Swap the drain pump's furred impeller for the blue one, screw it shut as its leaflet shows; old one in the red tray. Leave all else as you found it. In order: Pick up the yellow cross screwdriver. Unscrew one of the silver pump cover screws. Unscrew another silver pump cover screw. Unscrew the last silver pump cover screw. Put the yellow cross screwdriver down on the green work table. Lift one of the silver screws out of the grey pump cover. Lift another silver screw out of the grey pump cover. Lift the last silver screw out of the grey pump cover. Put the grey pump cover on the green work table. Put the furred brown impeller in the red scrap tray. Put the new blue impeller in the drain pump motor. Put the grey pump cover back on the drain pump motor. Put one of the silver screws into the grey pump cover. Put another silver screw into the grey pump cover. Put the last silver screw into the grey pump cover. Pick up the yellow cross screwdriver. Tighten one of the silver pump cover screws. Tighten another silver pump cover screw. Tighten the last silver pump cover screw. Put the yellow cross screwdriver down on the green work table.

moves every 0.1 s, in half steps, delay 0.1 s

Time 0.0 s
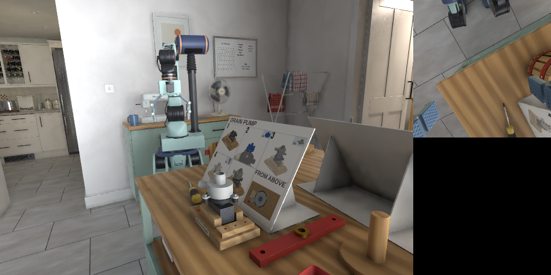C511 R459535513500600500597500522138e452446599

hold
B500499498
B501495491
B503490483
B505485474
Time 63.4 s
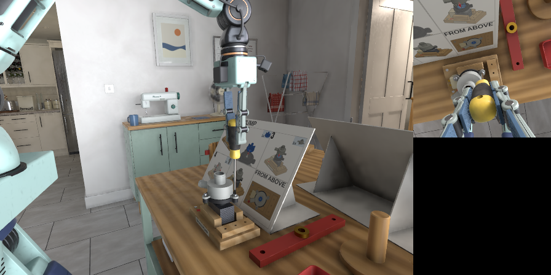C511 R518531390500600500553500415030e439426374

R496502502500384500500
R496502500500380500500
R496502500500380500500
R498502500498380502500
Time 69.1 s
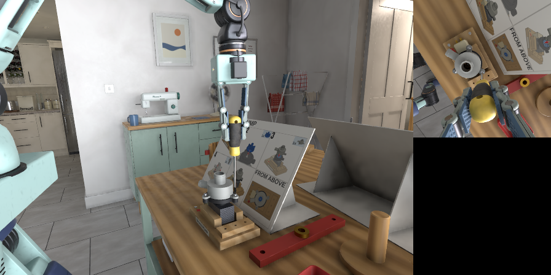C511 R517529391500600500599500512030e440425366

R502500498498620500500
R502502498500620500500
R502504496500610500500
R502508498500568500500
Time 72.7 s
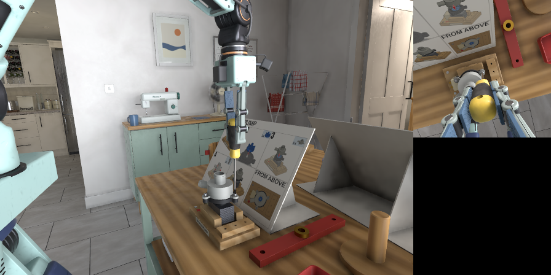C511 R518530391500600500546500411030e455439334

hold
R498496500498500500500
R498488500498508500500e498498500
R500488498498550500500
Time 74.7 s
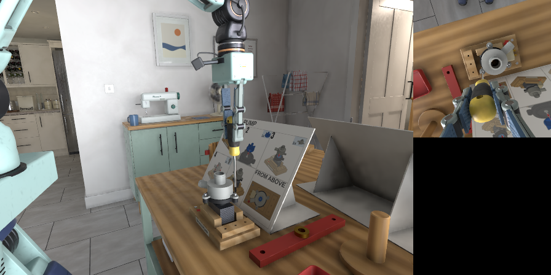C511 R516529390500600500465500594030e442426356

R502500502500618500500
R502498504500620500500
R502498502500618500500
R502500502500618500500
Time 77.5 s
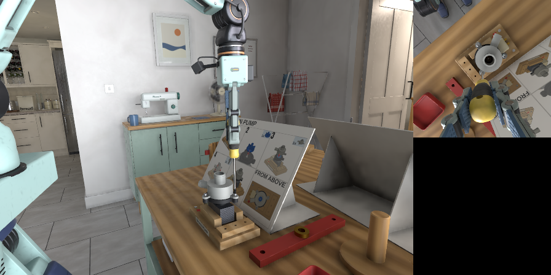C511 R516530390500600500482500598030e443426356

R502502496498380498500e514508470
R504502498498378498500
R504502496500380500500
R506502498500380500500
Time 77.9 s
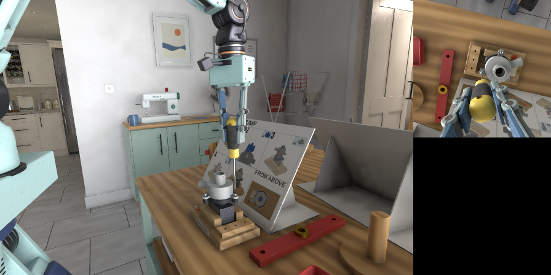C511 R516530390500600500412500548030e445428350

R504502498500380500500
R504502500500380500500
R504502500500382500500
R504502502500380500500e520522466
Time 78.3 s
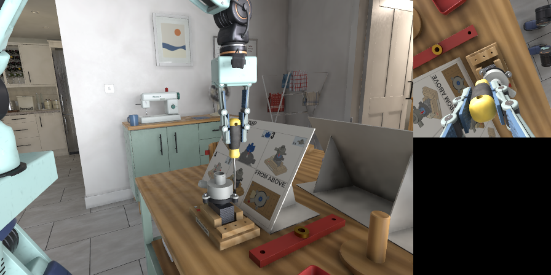C511 R517530390500600500408500461030e449431344

R504502502500380500500
R502502502500382500500
R502502502500380500500
R500502502500378500500
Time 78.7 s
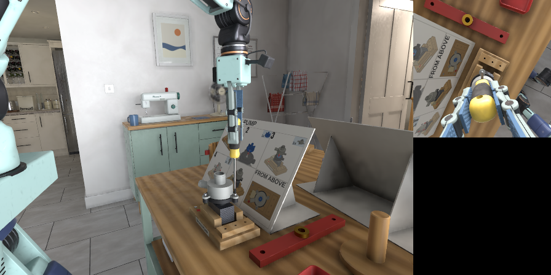C511 R518530391500600500472500404030e453435338

R500502502500388502500
R500502500500430502500
R500502498500476500500
R500502498500496500500
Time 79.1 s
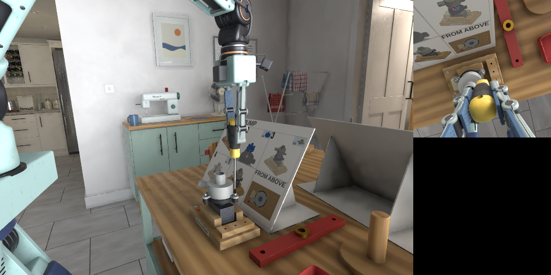C511 R518530391500600500545500411030e456440333

R500502500
hold
hold
R500496500
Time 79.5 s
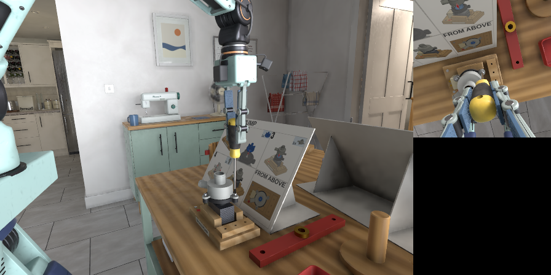C511 R518530391500600501547500412030e456440333

R500488500498508500500
R500488498498550500500e492490510
R498494498500594500500
R500498498500614500500
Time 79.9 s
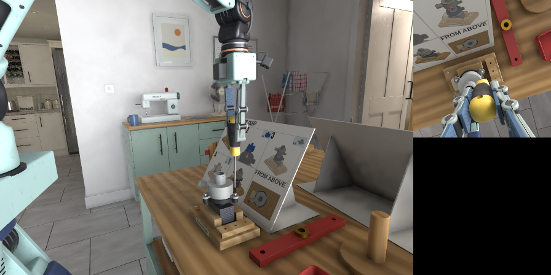C511 R518528391500600500532500405030e455439334

R500498498500618500500
R498498498500622500500
R498498496498622498500
R496498496498620500500
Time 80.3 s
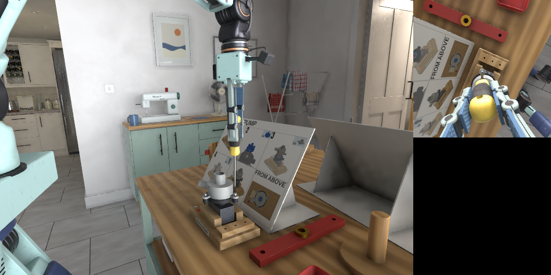C511 R518528390500600500449500414030e451433340

R496500500500618500500
R496500500500620500500e486486524
R496500500500620500500
R496500500500618500500
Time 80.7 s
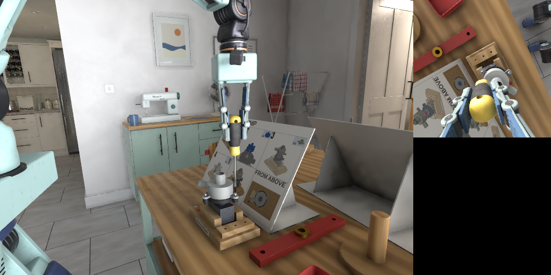C511 R517528390500600500401500488030e447429346

R496498502500620500500
R498498504498622500500
R498500502498620500500
R498500502500620500500
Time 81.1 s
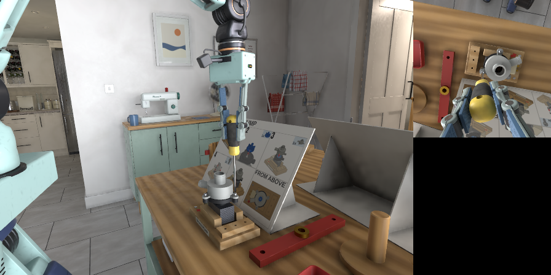C511 R516528390500600500428500570030e444427352

R500498504500620500500
R500498504500620500500e494496520
R502500504500620500500
R502500502500620500500
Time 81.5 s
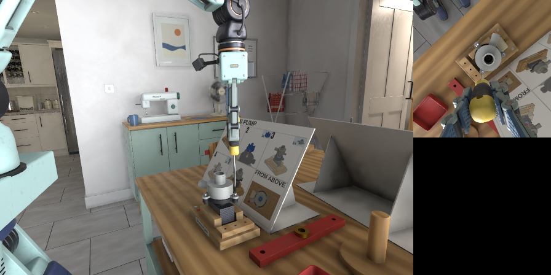C511 R516528391500600500509500600030e442426358

R502500504500620500500
R502500502498618500500
R502500500498622500500
R504500500500620498500
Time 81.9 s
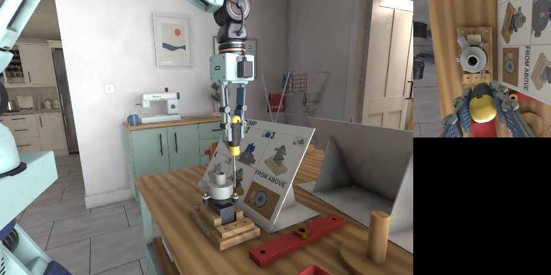C511 R517528391500600500583500555030e441425363

R504500500500618498500
R502498498500620500500
R502498498500622500500e498502516
R502502498500620500500
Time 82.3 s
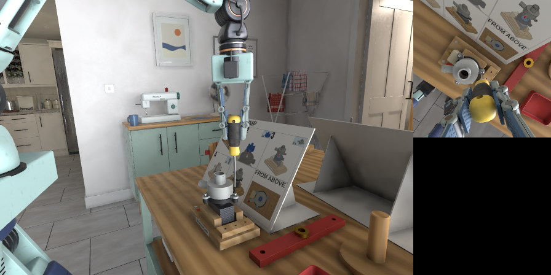C511 R518528391500600500595500468030e439425369

R502504496500612500500
R502508498500568500500
R500510500498518500500
R498508502500454500500
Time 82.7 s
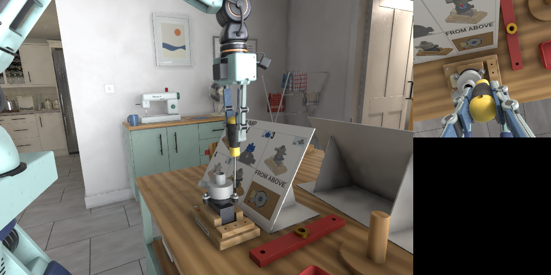C511 R518529390501600500548500412030e438426372

R498504502500406500500
R498502502500384500500
R498502502500380500500
R496502500500380500500
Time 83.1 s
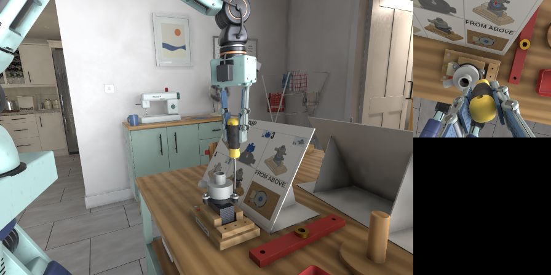C511 R518530391501600500588499452030e439426369

R496502500500378502500
R498502498500378502500
R498502498500380500500e510502470
R496502496500382500500
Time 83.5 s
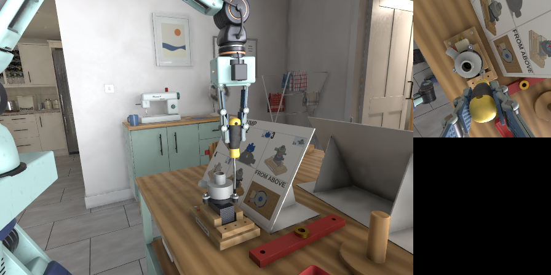C511 R517530391500600500592500539030e441425365

R498502496500382500500
R500502496498382500500
R500502496498380500500
R500500496498380500500
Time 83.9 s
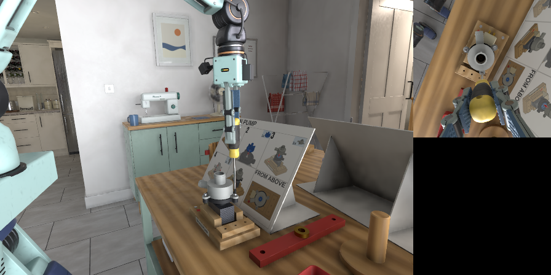C511 R516530391500600500527500596030e442426359

R500500494500380500500
R502500496500382500500e512508468
R502500496500380500500
R504500498500380500500
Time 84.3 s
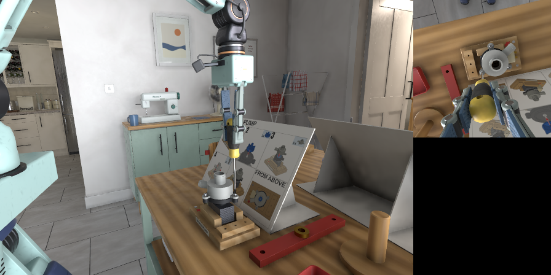C511 R516530390500600500442500581030e444427353

R504500498500386500500
R502500498500430500500
hold
hold
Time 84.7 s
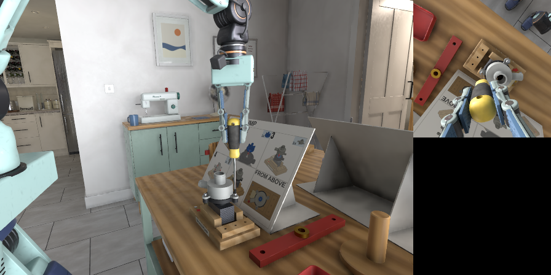C511 R517530390500600500402500519030e447429348

hold
R500492502
R500482502500508500500
R498470502500546500500
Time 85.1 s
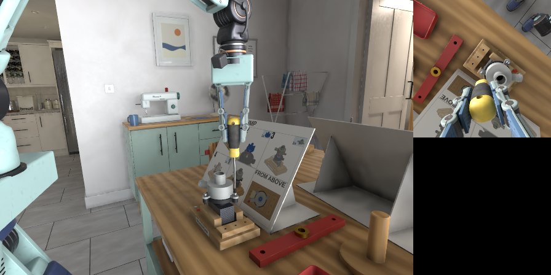C511 R517529390500600500402500519030e446429348

R496464504500588500500
R496466508498610500500
R498472516498612500500
R502482526500612500500e494496526
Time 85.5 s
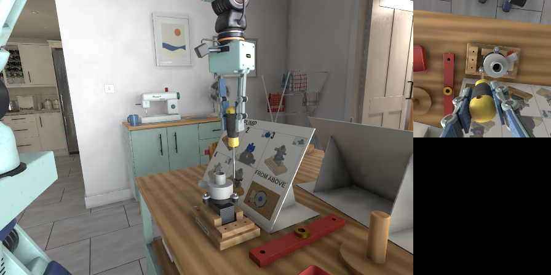C511 R516522391500600500434500575030e442426352

R502492532500612500500
R502498538500614500500
R500500540500612500500
R496500536500612498500
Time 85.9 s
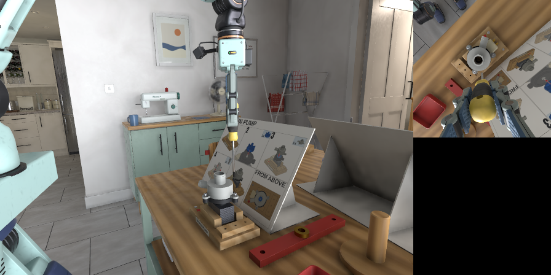C511 R517520398500600500512500599030e442426359

R492500532500614498500
R486498528500614500500
R482500524500614500500
R476500520500614500500
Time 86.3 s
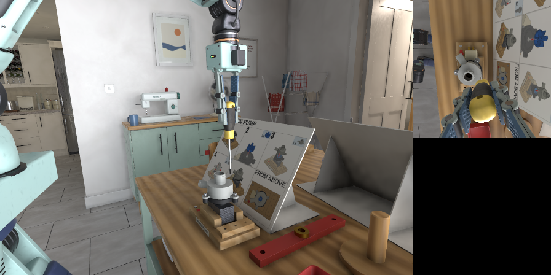C511 R515520405500600500582500557030e440425367

R474500518500614500500
R478506514500612500500e482494514
R484518510500612500500
R492532504500614500500
